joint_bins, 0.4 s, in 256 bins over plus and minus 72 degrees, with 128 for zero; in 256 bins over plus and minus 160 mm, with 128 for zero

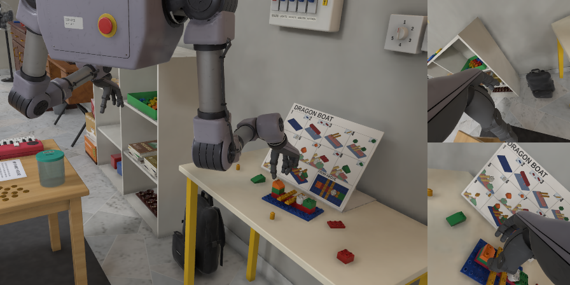R joints -3 4 94 -12 -56 27, 461 -334 98, 0 0 -100, 93 -38 0, 46, tips 15 16 124, 23 79 126, 5 73 124, -11 40 66, -27 38 59. L joints 1 25 109 21 -71 9, 487 386 219, 0 0 -100, -100 0 0, 96, tips 15 12 123, 26 -105 124, 5 -106 125, -16 -106 122, -40 -102 103. Torso joints 547. Base. Camera -768 -575 647, 87 35 -34, 39 -92 5

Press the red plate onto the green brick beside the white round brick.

128 128 128 128 128 128 190 128 110 126 129 144 126 128 111 94 128 128 128 128 128 128 128 128 128 128 128 128 255 128 128 128 128 128 128 128 128 128 128 128 128 128 128 128 128 128 128 128
